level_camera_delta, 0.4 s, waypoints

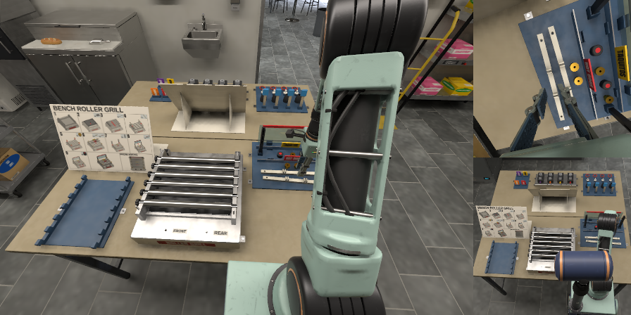R 262 619 463, -1 100 -1, 9 1 100, 28. Base. Head 3 50. Camera 716, 0 76 65, 100 0 0

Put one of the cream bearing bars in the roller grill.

R500571500501502500500 B500500500
